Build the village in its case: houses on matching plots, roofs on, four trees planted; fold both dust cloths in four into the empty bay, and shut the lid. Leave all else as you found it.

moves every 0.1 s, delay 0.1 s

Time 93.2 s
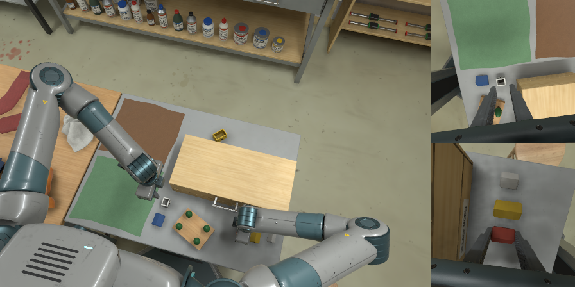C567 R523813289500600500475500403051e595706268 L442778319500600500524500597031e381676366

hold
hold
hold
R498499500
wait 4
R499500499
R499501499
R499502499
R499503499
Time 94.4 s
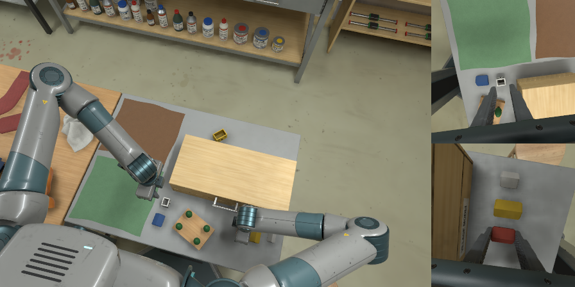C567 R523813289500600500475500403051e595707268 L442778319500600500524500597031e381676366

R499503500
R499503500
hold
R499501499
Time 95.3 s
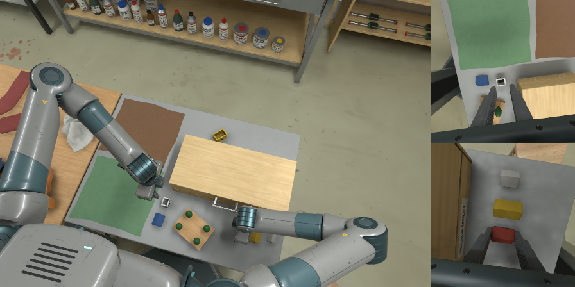C567 R523814289500600500475500403051e595708268 L442778319500600500524500597031e381676366

hold
R499499500
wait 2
R500489500
R500478500
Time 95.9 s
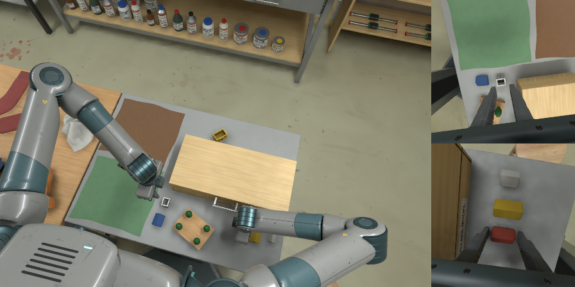C567 R523814289500600500475500403065e595708268 L442778319500600500524500597031e381676366

R500463500
R499452500e507473499
R500442501e510464498
R500435503
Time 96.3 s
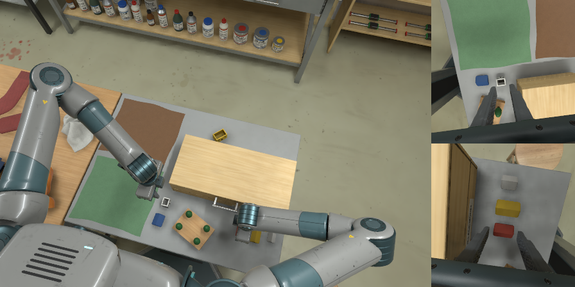C567 R523804289500600500475500403065e596703267 L443778319500600500524500597031e381676366

R498433510499501500500
R496436520499504500500
R492449536499507500500
R489464551500511499500e486476538
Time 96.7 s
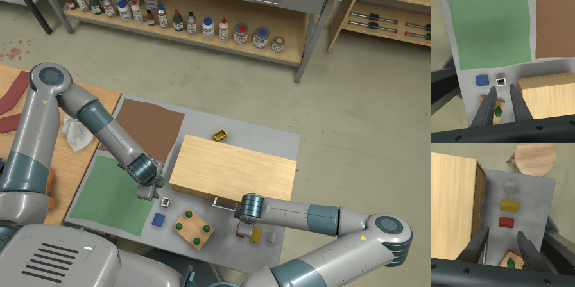C567 R523784293500600500473500404065e599691267 L443778319500600500524500597031e381676366

R486480562500513499500e480484547
R484489568500514499500e476490550
R484495570500514500500e474493548
R484497571500515500500
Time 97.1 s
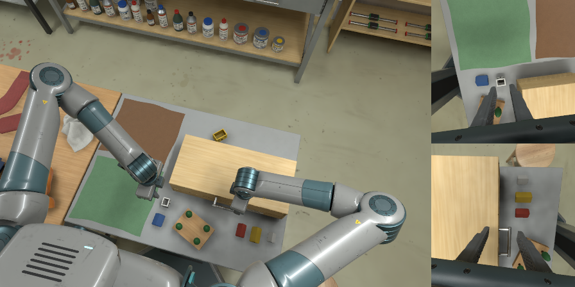C567 R518778314500600499459499409065e592685282 L442778319500600500524500597031e381676366

R484498570501515500500
R484497570501515500500
R483498570501515500500
R484498571501515500503
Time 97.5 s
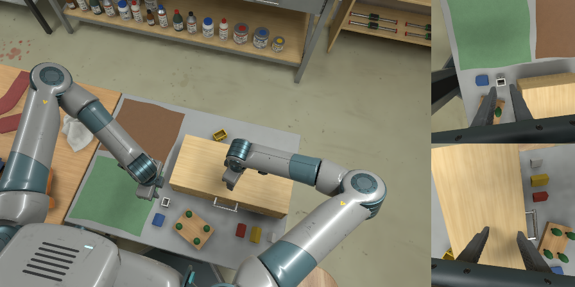C567 R514777336500600499445499417065e583684295 L442778319500600500524500597031e381676366

R484498571501515500500e465502539
R484498570501515500500e463503538
R484498570502515500500e460503538
R484498570502515500500e458504537
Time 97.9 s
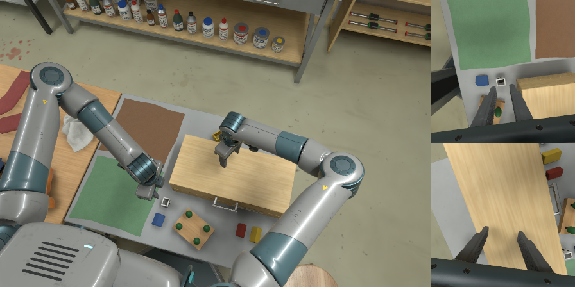C567 R509777355500600498434499425068e575685304 L442778319500600500524500597031e381676366

R485498570502515500500
R485500569501514500500
R485507567501514500500
R486517562501513499500
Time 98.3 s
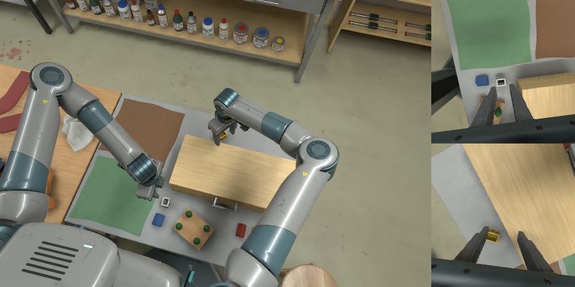C567 R504777379499600499421499438068e558687318 L442778319500600500524500597031e381676366

R489531547501510499500
R493543531502507499500
R496549515
R499547506
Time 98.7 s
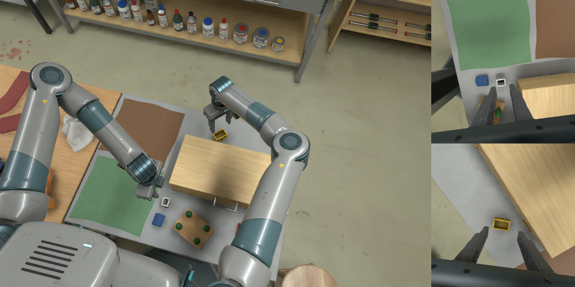C567 R500788392500600499416499446068e545695324 L442778319500600500524500597031e381676366

R500540501
R500530499
R500519498
hold
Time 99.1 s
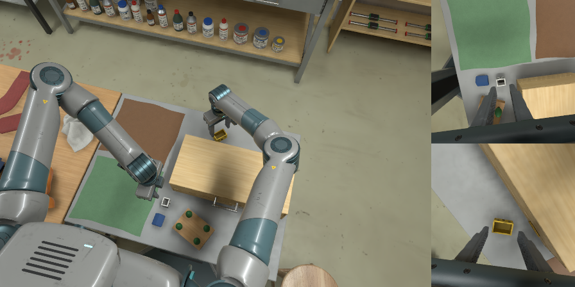C567 R500799392500600500416500446068e542702324 L442778319500600500524500597031e381676366

hold
hold
hold
hold
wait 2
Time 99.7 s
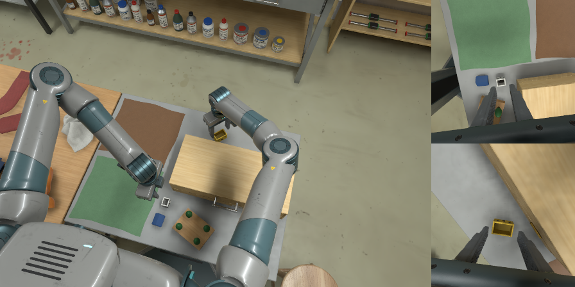C567 R500800392500600500416500446068e542702324 L442778319500600500524500597031e381676366

R501499498
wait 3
R500499499
hold
hold
R500503499
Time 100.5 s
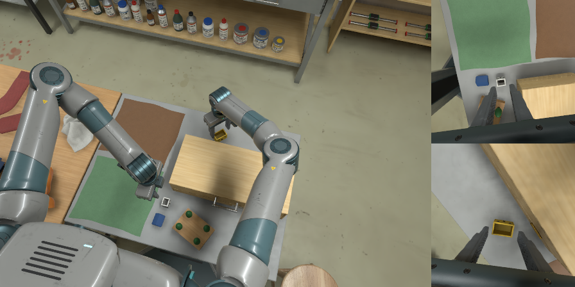C567 R501800392500600500416500446068e542702324 L442778319500600500524500597031e381676366

R500509499
R500516498
R500520498
R500521499500501500500
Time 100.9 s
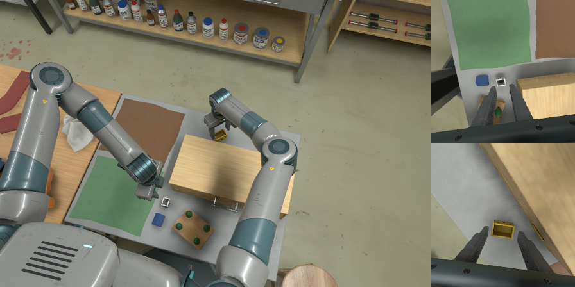C567 R501803392500600500416500446068e542704324 L442778319500600500524500597031e381676366

R500520499
R500517498
R500513498
R500508499
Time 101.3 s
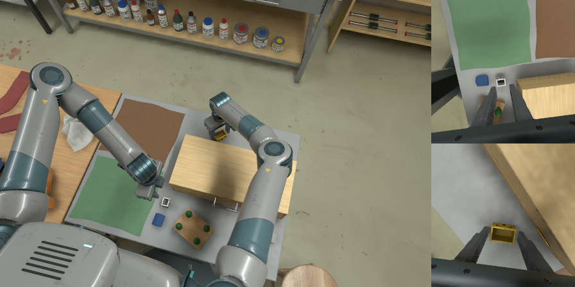C567 R501810392500600499415500447068e539709323 L442778319500600500524500597031e381676366

R500504499
hold
hold
hold
R500499498500500500495
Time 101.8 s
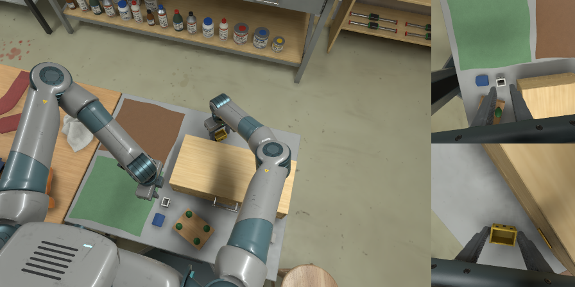C567 R501811392500600500415500447068e538709323 L442778319500600500524500597031e381676366

hold
R500499499500500500495
hold
R500499499500500500495
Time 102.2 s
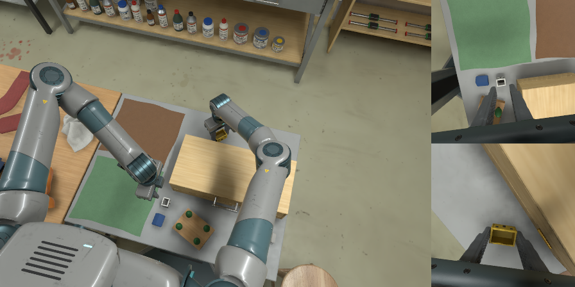C567 R501811392500600500415500447058e538709323 L442778319500600500524500597031e381676366

hold
R500498498500500500495
hold
R500498499
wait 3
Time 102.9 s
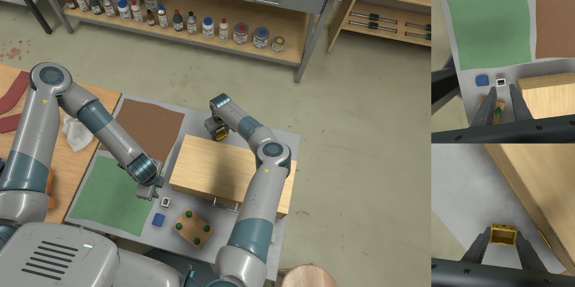C567 R501811392500600499415500447055e538709323 L442778319500600500524500597031e381676366

R500489498 L504498498501500500500
R500478498 L509498497502500500500
R501463498501500500500 L516497495503500499500
R502452498 L521496494504500499500
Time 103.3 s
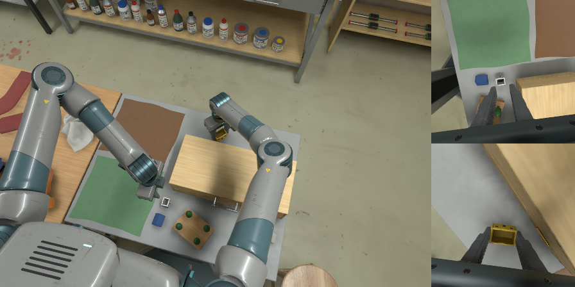C567 R501808392500600500415500447055e539708323 L444778319500600501524499597031e382676366

R502440498 L526495493504500499500
R503433497500501500500 L529495492505501499500
R505429494 L531495492505501499500
R510432489499503500500e523458494 L532495491505501498497e540498496
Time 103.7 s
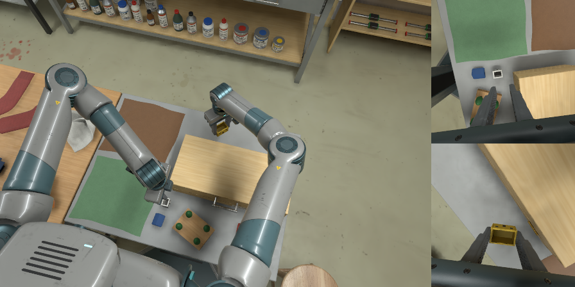C567 R502790392500600501415500447055e545698323 L451776317501600505524494597031e391677366

R521445476499506500500 L532495491505500498500
R533462464499510500500 L532495491505500498500
R542479452499513500500 L532497490505500498500
R547490447500515501500 L532498490505500499500
